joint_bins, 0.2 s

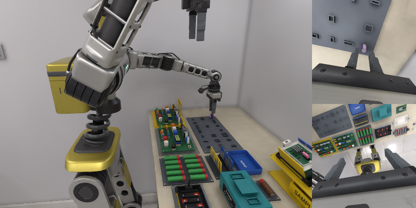R joints 148 16 -107 85 -35 98 -115, 339 -37 497, 0 0 -100, 0 -100 0, 110. L joints 78 43 -97 47 -86 72 7, 552 409 55, 0 0 -100, -5 100 0, 28. Torso joints 472. Base. Camera 197 -693 523, 2 94 -35, 100 -3 -3

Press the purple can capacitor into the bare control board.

128 128 128 128 128 128 128 255 123 123 128 120 128 124 124 66 128 128 128 128
